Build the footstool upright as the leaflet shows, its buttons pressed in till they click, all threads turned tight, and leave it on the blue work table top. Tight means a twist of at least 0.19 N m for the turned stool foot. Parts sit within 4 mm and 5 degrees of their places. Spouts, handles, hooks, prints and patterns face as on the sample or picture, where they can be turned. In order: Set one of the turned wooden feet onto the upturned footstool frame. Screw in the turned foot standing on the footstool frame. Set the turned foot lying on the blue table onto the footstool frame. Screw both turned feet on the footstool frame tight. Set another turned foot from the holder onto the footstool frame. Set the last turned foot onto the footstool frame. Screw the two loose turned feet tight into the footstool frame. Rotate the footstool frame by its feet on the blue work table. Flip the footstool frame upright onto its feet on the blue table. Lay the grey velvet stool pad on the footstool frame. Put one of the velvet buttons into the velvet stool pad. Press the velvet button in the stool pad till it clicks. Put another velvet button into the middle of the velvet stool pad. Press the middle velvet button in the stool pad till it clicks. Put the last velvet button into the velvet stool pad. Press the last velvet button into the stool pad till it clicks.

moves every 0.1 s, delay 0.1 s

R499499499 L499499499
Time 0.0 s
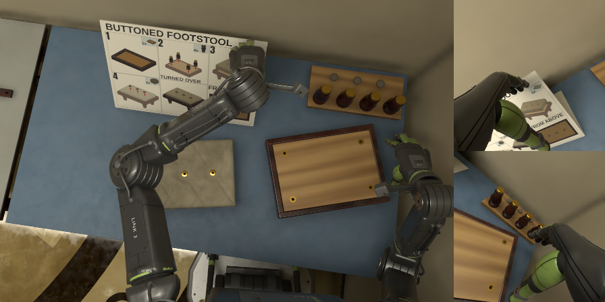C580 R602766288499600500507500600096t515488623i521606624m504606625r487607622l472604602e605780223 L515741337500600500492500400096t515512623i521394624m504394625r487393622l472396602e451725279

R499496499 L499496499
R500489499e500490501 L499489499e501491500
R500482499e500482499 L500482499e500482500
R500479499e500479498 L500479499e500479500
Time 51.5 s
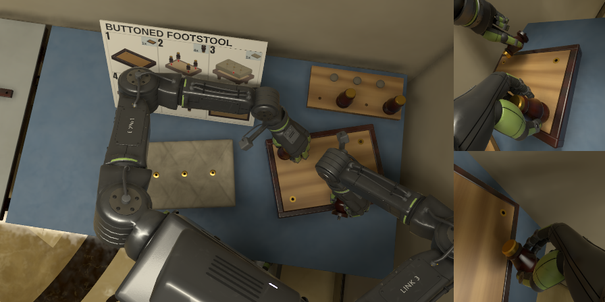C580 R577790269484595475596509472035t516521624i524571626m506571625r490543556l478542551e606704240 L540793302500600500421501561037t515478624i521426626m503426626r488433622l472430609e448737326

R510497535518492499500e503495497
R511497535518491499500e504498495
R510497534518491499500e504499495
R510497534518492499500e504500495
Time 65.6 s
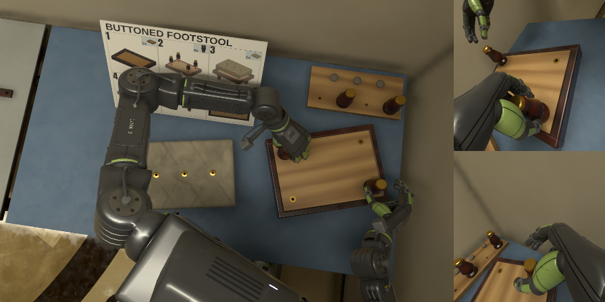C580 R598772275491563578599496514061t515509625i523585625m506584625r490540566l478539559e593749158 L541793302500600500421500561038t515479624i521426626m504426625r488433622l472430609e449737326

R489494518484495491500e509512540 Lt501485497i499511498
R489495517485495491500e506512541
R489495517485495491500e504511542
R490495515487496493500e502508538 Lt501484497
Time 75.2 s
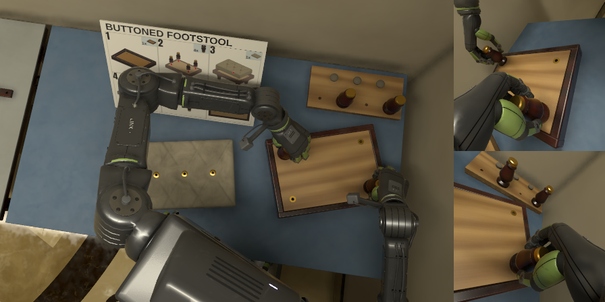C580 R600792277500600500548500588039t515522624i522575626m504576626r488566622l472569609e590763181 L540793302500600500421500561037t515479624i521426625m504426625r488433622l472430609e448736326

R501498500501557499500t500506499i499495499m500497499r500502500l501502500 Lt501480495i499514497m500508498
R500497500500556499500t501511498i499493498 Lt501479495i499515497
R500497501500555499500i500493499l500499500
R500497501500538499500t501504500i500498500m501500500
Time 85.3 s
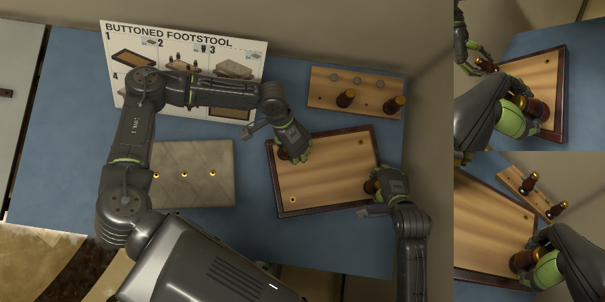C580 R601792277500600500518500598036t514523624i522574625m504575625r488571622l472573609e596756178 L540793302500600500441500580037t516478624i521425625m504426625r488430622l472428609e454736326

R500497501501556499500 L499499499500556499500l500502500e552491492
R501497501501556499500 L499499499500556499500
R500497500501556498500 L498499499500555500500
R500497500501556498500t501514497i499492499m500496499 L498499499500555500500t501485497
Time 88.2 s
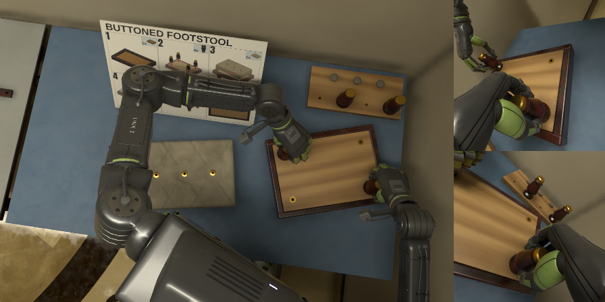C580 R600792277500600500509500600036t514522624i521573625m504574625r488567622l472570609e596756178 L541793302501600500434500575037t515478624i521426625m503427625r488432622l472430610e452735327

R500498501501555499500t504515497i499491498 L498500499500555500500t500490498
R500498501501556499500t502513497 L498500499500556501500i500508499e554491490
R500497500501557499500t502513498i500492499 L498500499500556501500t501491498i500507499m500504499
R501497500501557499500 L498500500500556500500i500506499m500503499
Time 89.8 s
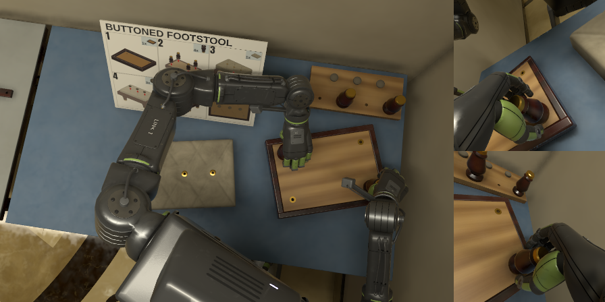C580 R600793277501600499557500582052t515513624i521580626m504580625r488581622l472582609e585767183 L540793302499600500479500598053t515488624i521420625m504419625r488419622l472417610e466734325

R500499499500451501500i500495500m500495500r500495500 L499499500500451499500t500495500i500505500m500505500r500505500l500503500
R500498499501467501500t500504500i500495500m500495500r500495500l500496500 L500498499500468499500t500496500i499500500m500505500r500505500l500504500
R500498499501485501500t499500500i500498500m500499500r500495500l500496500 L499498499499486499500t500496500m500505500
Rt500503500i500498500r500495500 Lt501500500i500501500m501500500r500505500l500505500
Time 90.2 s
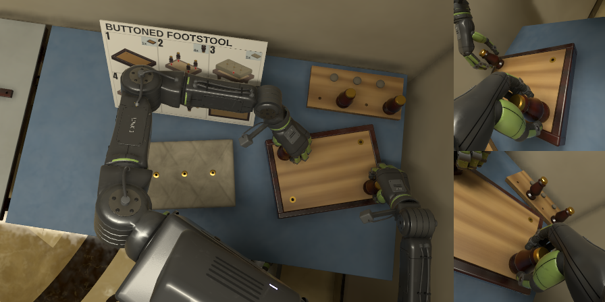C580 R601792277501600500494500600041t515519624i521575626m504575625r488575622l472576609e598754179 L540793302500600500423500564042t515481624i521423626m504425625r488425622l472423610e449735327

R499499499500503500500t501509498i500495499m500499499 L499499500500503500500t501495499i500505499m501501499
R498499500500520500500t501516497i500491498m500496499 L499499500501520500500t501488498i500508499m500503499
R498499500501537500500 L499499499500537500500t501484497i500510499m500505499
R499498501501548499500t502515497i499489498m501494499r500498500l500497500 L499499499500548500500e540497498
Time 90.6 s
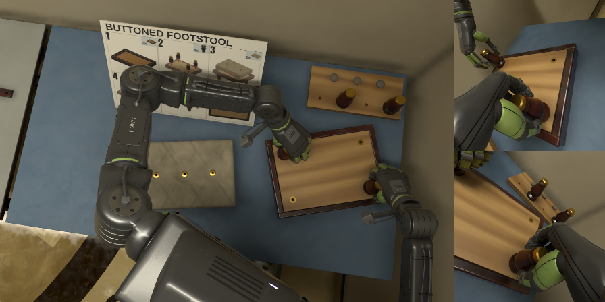C580 R601793277500600500502500600037t515522624i521574625m504575625r488570622l472573609e597755178 L541793302500600500429500570039t516479624i521424625m504425625r488430622l472428610e451735327

R500498501501553499500m501493499 L499499499500553500500t500487497i500510498m500506499r500502500l500502500
R500497501501556499500r500498500 L498499499500555500500t500490498i500508499m500505499
R500497500501557499500 L498499499499556500500t500489498e552490488
R500497500501556498500 L498499500500556500500t501490498m501503499
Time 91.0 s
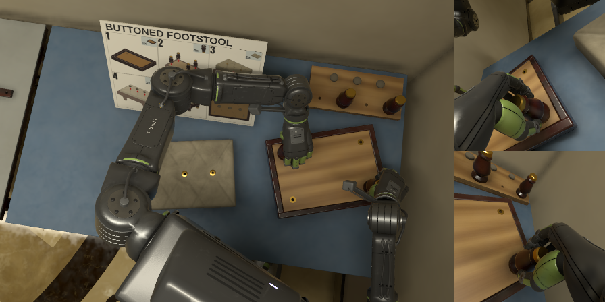C580 R601793277500600500569500572036t515523624i521573625m504574625r488568622l472570609e584768186 L541793302501600500496500600037t515479624i521426625m503427625r488431622l472430610e470734325

R500497500501556498500t502512498i500492499m500496499 L498499500500556500500t501489498i500506499
R500496500500543499500t500506499i500496499m500498499 L498499500500542500500t500495499i500503499m500502499
R500497500500521499500t499500500i500501500m500501500 L498499500500521500500t500499500i500499500m499500500
Rt500498500i500503500m500503500r500503500l500503500 L498499499t500502500i500497500m499497500r500497500l500497500
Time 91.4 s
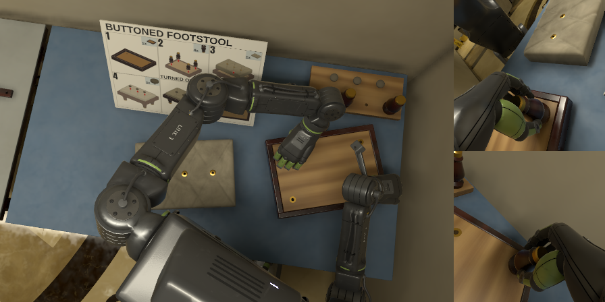C580 R601793277500600501600500504036t515522624i522573626m504573625r488568622l472570609e569775205 L541793302500600499565500576038t515479624i521426625m504427625r488432622l472430610e487730319

R499498499500499500500t500496500i500505500m500505500r500505500l500505500 L499499499501499500500t500504500i500495500m500495500r500495500l500495500
R499499499499484500500t501493500i500508500m500507500r500512500l501510500 L499499499501484500500t500507500i500494500m501493500r500488500l500487500e491500505
R499500500499462500500t500493500i500505500m500505500r500511500l501509500 L499499499500462500500l500490500
R498500499499448500500t500496500l500507500 L499499500500448500500t500504500i500498500
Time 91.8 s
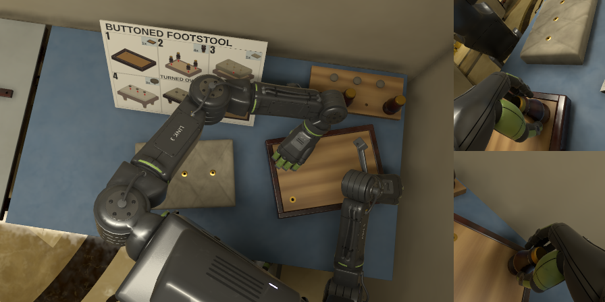C580 R601792277501600501600499508045t515518624i521578625m504578625r488573622l472575609e570775204 L540793302500600500563500578047t515484624i521422625m503422625r488426622l472424610e487730319

R497500499499445501500l500504500 L499500500500445500500t500501500e453510515
R497500499499444501500 L499499500500444500500
R498499499500444501500t500503500i500499500m500499500r500499500l500499500 L499499499500444499500t500497500i500501500m500501500r500501500e448505511
R498499498500445501500t500506500i500495500m500495500r500495500l500495500 L499499499500445499500t500494500i500505500m500505500r500505500l500508500
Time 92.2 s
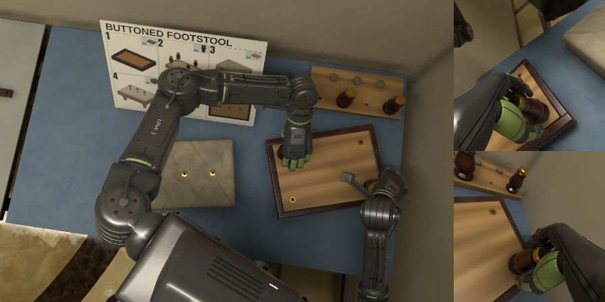C580 R601793277501600499565500576052t515513624i521580625m504580625r488581622l473583609e584768185 L540793302500600500490500599053t515487624i521420625m504419625r488420622l472418610e468734325

R499499498500448501500 L499499500500448499500
R500499499500458501500t500505500i500495500m500495500r500495500l500495500 L499498500500458499500t500495500i500505500m500505500r500505500l500503499
R500498500501477501500t500504500i500495500m500495500r500495500l500495500 L499498499499477499500t500496500i499500500m500505500r500505500l500502499
R499499500501492501500t500501500i499499500m500499500 Lt500496500
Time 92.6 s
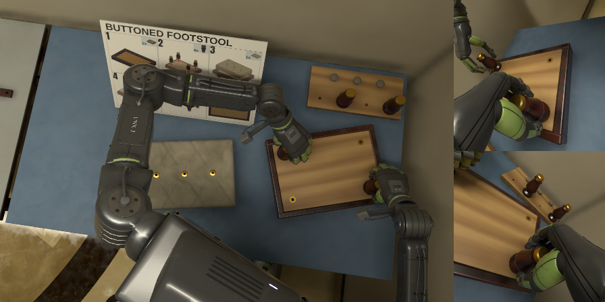C580 R601793277501600500498500600042t515519624i521576625m504576625r488576622l473578609e598754178 L540793302500600500426500567043t515482624i521424625m504424625r488424622l472425609e450734327

R499499499500499501500t501506499i499497500r500496500l500496500 Li500502500m500500499r500504500l500503500
R499499499500511500500t501513497i499494499m500499499l500498500 L499500499500510500500t501491498i500506499m500501499
R498499500500529500500t501515497i500492499m500496499 L498500500500529500500t501485497i500510499m500503499
R498499501501543500500i500492498 L499499500500544500500t501488498i500508499
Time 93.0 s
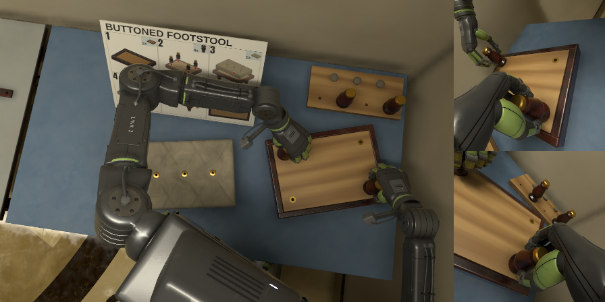C580 R601792277501600500496500600038t515522624i521574626m504575625r488571622l472573609e599754178 L540793302500600499425501566039t515479624i521424625m504425625r488429622l472427609e450735327

R499498501501551499500t502515497i500489498m500493499r500497500l500497500 L499499499500551500500t500492498i500507499
R500498501501555499500t503515497 L499499499500554499500i500506499e550493494
R500497501501557499500r500497500 L499499499500556499500t500490498i500507499
R500497500501556499500t503514497m500495499 L499499500500556500500t500488498
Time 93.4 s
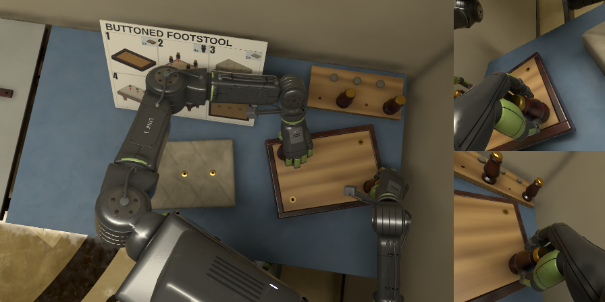C580 R601793277500600501562500578036t514523624i521573625m504573625r488569622l472571609e586766184 L541793302501600500486500599038t515479624i521425625m504426625r488430622l472427609e467733325

R500497500501557499500t502512498i499492499m500496499 L499499499500556500500t500489498i500506499
R500497500500551499500t501508498i499495499m500498499 L499498499500550500500t500492498i500504499m500502499e540488485
R499497500500532499500t500503500i500499500m500499500 L498498499501532500500t500498500i500501500m500501500
R499497500500513499500t500499500i500502500m500502500r500502500l500502500 L498499499501513500500t500501500i500498500m500498500r500499500l500499500
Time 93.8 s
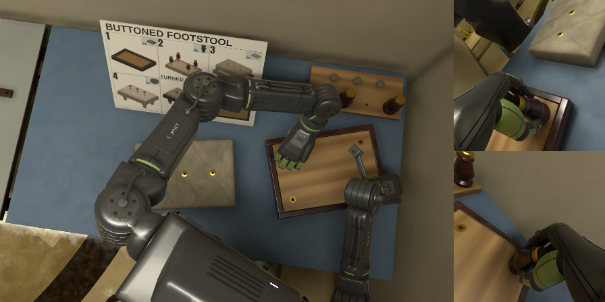C580 R601793277500600501599500511036t515522624i521573626m504573625r488567622l472570609e571774203 L541793302501600499560501580038t515479624i521426625m504426625r488430622l472427609e486729320

R499497499499502499500t500497500i500504500m500504500r500504500l500504500 Lt500503500i500496500m500496500r500496500l500496500
R499499499499493500500t500495500i500506500m500506500r500508500l500507500 L499499500500493500500t500506500i500494500m500494500r500493500l500493500
R499500500499473500500t500492500i500506500m500506500r500512500l500511500 L499499500500473500500t500507500r500490500l501493500
R499500500499454500500t500494500l500509500 L499500500500454500500t500505500l501494500
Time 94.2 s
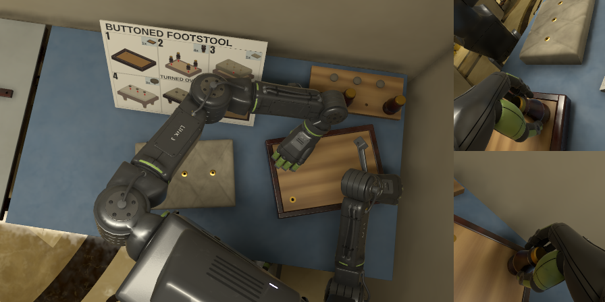C580 R601792277501600501600499503043t515519624i521577626m504577625r488571622l472574609e570775205 L541793302501600499567500575045t515482624i521422625m503423625r488426622l472423609e488729319

R498500499499445500500e535483450 L498500499501446500500t500502500e456509516
R497500498500444501500 L498499499500444500500l500498500
R497499498500444501500 L499499500500444500500
R498499499499444501500t500506500i500495500m500495500r500495500l500496500 L499499500500445500500t500494500i500505500m501504500r500505500l500505500
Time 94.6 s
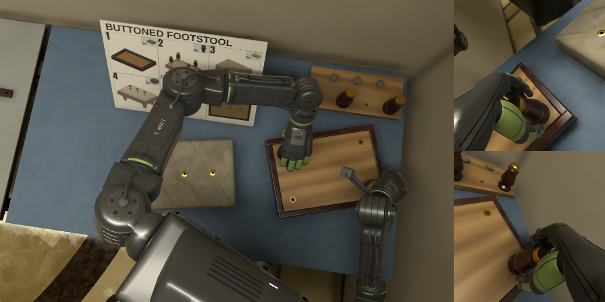C580 R601793277501600500573499569052t515513624i521580626m504580625r488581622l472582609e583768187 L540793301500600500500500600052t515487624i521420625m503420625r488419622l473417609e471732325

R499499499500447501500 L499499500500447499500e454501506
R500499499500452502500i500495500m500495500r500495500l500496500 L499499500500451499500i500505500m500504500r500505500l500505500
R500498499501467501500t500504500i500494500m500495500r500495500l500495500 L499499499500467499500t500496500i500505500m500504500r500505500l500505500
R500498500501484501500t501500500i500499500m501500500r500496500l500495500 L499499499500485499500t500496500i499500500m500499500r500505500
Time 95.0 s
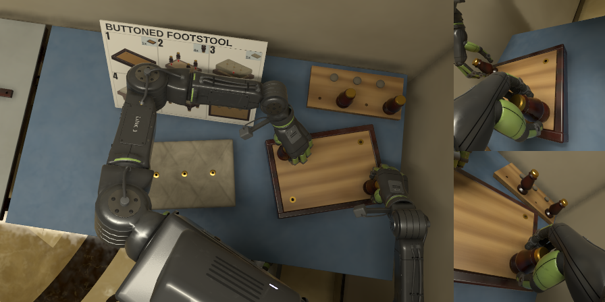C580 R600793277501600499504501600043t515518624i521576626m504576625r488576622l472579609e598754178 L540793302500600500430500571043t515482624i521423625m504424625r488424622l473422609e452734327

R499499499t501504499i499497499m500499499r500495500l500495500 Lt500501500i500501500m500499500r500505500l500504500
Rt501510498i499494499m500498499 L499499500500499500500t500496499i500503499m500501500
Rt501516497i499491498m500496499 Lt500489498i500507499m500503500
Lt501484497i500509499m500505500
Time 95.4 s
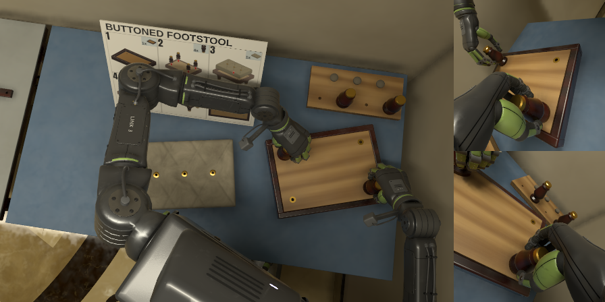C580 R601792277500600500490500599038t515521624i521574625m504575625r488571622l472573609e600752178 L540793302500600500421500561041t515480624i521424625m504424625r488429622l473427609e449734327

Rt501515497i500489498m501494499r500498500l500497500 Lm500504499
Rr500497500 Lt501484497i499511498m500505499r500502500l500502500
R499499500 Lm500506499l500503500
R499500500500501500500m500494499 L499500500500502500500i499512498
R499500500500509500500 L499500500500510500500i500511498
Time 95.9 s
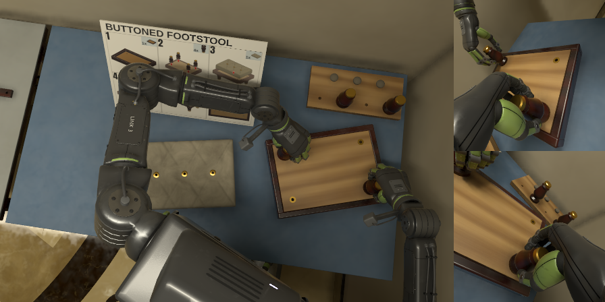C580 R601792277500600500490500600036t515523624i521573625m504574625r488568622l472570609e600752178 L540793302500600500421500561037t515478624i521426625m504426625r488431622l472429609e449734327

R498500500500527499500t501513497i500490498m500495499 L499500500500527500500
R499500500500542499500t501512498i499491499e475527504 L499500500500542500500t501487497i500510498
R499499501501550499500t502511498i499492499 L499500500500550500500m501505499
R500499500501555499500 L499500499500554500500t500488498i499509499
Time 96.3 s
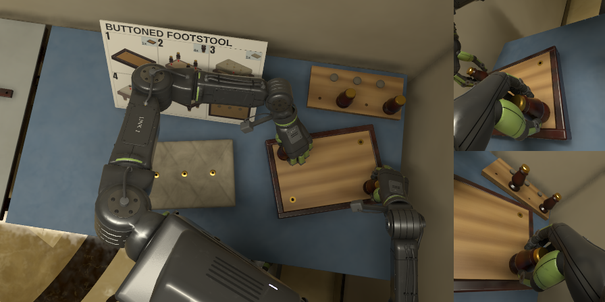C580 R601793277500600500533500594036t514523624i521573626m504574625r488567622l472570609e595757178 L540793302500600500455500589037t515478624i521425625m504426625r488432622l472430609e456734327

R500498500501557499500t502510498i500493498m500496499 L499500499500555500500t500489498m500504499e552492490
R500498500501557499500t502508498 L498500499500556500500m500504499
R500498500501556499500t501507499i499494499m500497499 L498500500500556500500i500508499
R500497500500553499500t501505499i499496499m500498499 L499500500500553500500t500492498i500505499m500502499
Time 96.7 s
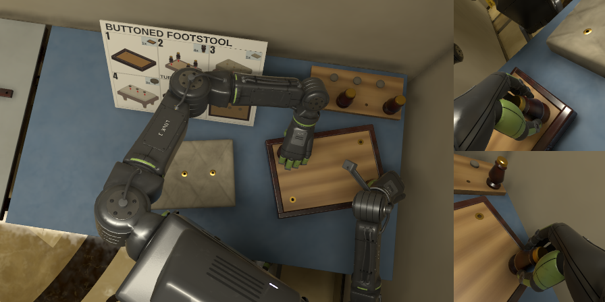C580 R601793277500600501592500540036t515522624i522573625m504573625r488567622l472570609e578771192 L541793302501600500534500594037t515479624i521426626m504427625r488432622l472430609e477731323

R499497499500534499500t500502500i500499500m500499500 L499499500500534500500t500497500i500502500m500501500e526492489
R499498499500514499500t500499500i500502500m500502500r500501500l500501500 L498499499500514500500t500501500i500499500m500499500r500499500l500499500
R499499499500502499500t500497500i500504500m500504500r500504500l500504500 Lt500503500i500497500m500496500r500496500l500496500
R499499500499495500500t500496500i500506500m500506500r500506500l500506500e507498496 L498500499500495500500t500505500i500494500m500494500r500494500l500494500
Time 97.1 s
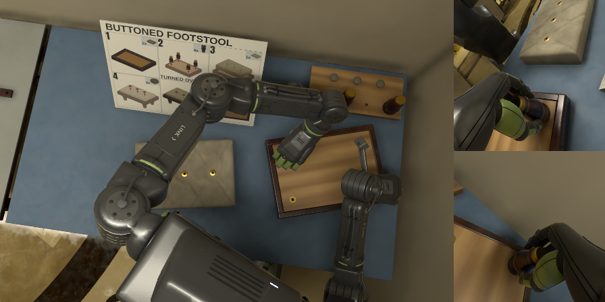C580 R601793277501600501600499499039t515520624i521574625m504574625r488568622l472570609e569775206 L540793302500600499569500572040t515480625i521425626m503426625r488431622l472430609e489728319

R499499500499475500500t500493500i500506500m500506500r500512500l501510500 L499500499500475500500t500507500i500494500m500494500r500488500l500490500
R499499500499455500500r500510500l501509500 L499500500501455500500t500507500r500491500
R498500499499446500500l500507500 L499499500501446500500t500503500i500499500l500493500e457508516
R497500499499444501500 L499499499500445500500
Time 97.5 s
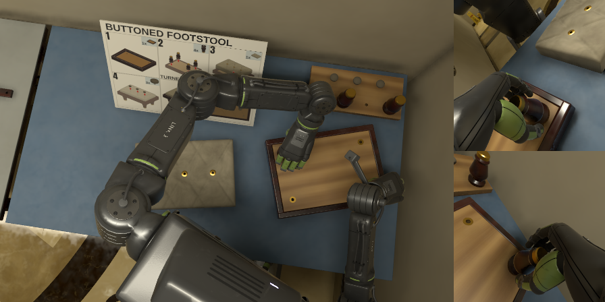C580 R601793277501600500591499542051t515514624i521580625m504580625r488579622l473581609e575773197 L540794302500600500532500595053t515488625i521419626m503420625r488420622l472420609e482731321

R497499499500443501500 L499499499500444500500t500499500
R498499499500444501500t500507500i500495500m500495500r500495500l500495500 L499499500500444499500t500493500i500505500m501505500r500505500l500505500e449505510
R499499498500447501500t500506500l500491500 L499499500500447499500t500494500l500505500
R500499498500450501500t500506500i500495500r500495500l500496500 L499499500500450499500t500495500i500505500m500505500r500505500l500505500
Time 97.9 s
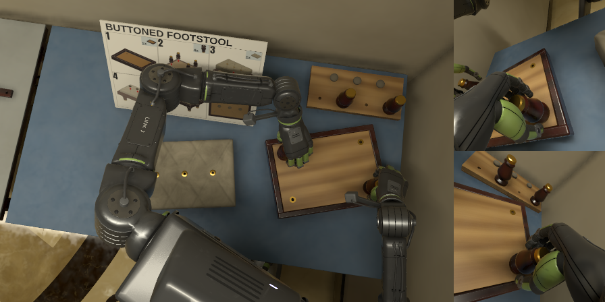C580 R600793277501600499532500595047t515516624i521578625m504578625r488578622l472580610e591762180 L540794302500600500453499588048t515484625i521422626m504422625r488422622l472420609e461733327

R500498499501465501500t500504500i500495500m500495500r500495500l500496500 L500498499500465499500t500496500i500501500m500505500r500505500l500505500
R500498500501483501500t500499500i499500500m500500501r500495500l500497500 L499498500499484499500t500496500m499500500
R499499500t500504500i500498500m500499500 Lt500499500i500503500m500501500r500505500l500505500
R499499499500501500500t501510498i500495499m500499499 L499500499500501500500t500493499i500506499m500502499
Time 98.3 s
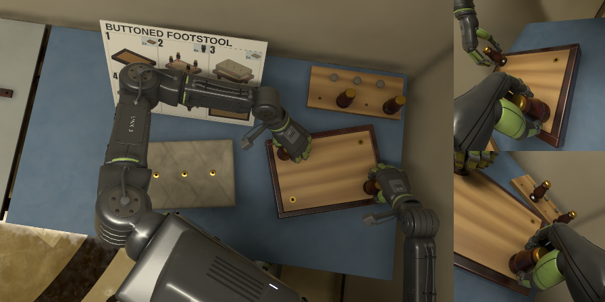C580 R601793277501600500490500600041t515519624i521575625m504575626r488572622l472574610e600752178 L541793302500600499421501562041t515480625i521423626m504425626r488427622l472426609e449733327

R498499499500516500500t501516497i500492499m500496499r500501500l500500499 L499500499501516500500t501487497i500510498m500504499
R498499500500534500500m500496499r499500500 L498499500500534500500t501484496i500510498m500504499
R499498501501546499500t502515497i499489498m500493499r500497500l500497500 L499499500500546500500t501484496i500512498m500506499r500501500l500501500
R499498501501553499500 L499499499500552500500r500502500l500502500
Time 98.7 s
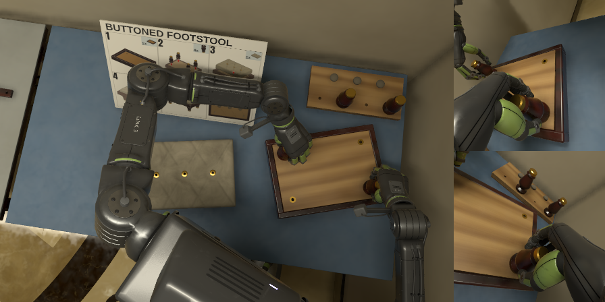C580 R601793277500600500523500597037t514523624i522575625m504575625r487571622l472573609e597755178 L540793302500600500445500584037t515477624i521425625m503426625r488430622l472428609e454734327

R500498501501556499500i499489498 L499499499500555499500e552493492
R500497501501557499500 L498499499499556500500
R501497500501556498500t502513497i499490498 L498499500500556500500
R501497500501556498500t501512498i499492499m501496499 L498498500500556500500
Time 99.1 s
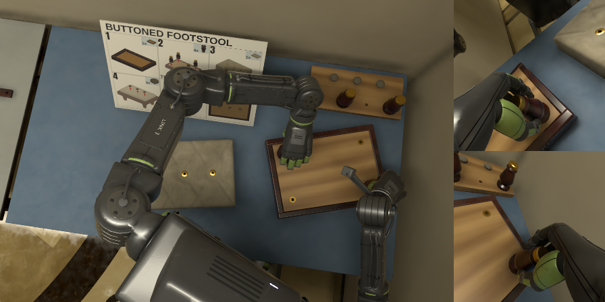C580 R600793277500600501586500551036t515523624i521573625m504574625r488568622l472570609e582769189 L541794302501600499522501598037t515478624i521426625m503427625r488432622l472430609e474732324

R500496500501547499500t500507499i500496500m500498500 L498498500500546500500t501491498i500505499m501503499e536489486
R499496500500526499500t499502500i500501500m500501500 L498498500500526500500t500499500i500501500m500501500
R499497499499509499500t500499500i500503500m500503500r500502500l500502500 Lt500502500i500497500m500498500r500498500l500498500
R499499499499500499500t500497500i500505500m500505500r500505500l500505500 L498499499501500500500t500504500i500495500m500495500r500495500l500495500
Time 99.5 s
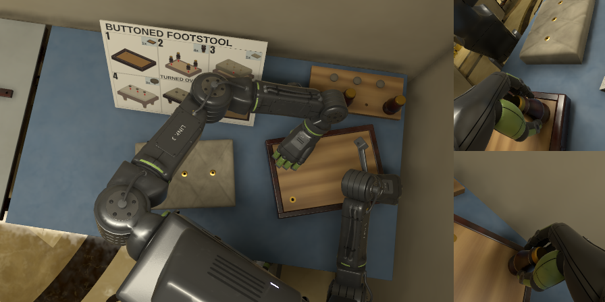C580 R601793277501600501600499500037t515521625i521573626m504573625r488568622l472570609e571774205 L541793302500600499569501572039t515480624i521426626m503427625r488432622l472430609e489728319

R499499500500488500500t500492500i500508500m500507500r500512500l500511500 L499499499501488500500t500506500i500493500m500492500r500488500l500488500
R499500500499467501500t500491500i500505500r500511500 L499500499500467500500t500507500i500495500m500494500r500489500l500489500
R499500499499450501500t500495500l500508500 L499500500500450500500t500504500i500498500
R498500499499444500500e537481450 L499499500500445500500m501500500e454509516
